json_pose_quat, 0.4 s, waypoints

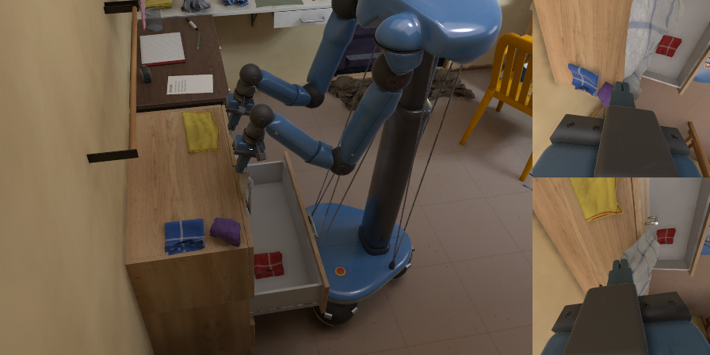R 514 -83 977, 33 0 -95, -95 0 -33, 2. L 514 135 970, 33 0 -94, -94 0 -33, 1. Base. Camera 643 1333 2124, -13 -70 -71, -98 17 1
{"right": {"position": [0.514, -0.083, 0.977], "rotation": [0.117, -0.698, 0.697, -0.117], "gripper": 0.002}, "left": {"position": [0.514, 0.135, 0.970], "rotation": [0.120, -0.698, 0.697, -0.118], "gripper": 0.001}, "base": [0.000, 0.000, 0.000]}

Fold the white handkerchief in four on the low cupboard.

{"right": {"position": [0.548, -0.083, 0.957], "rotation": [0.091, -0.701, 0.701, -0.091], "gripper": 0.005}, "left": {"position": [0.548, 0.135, 0.949], "rotation": [0.095, -0.701, 0.700, -0.093], "gripper": 0.002}}
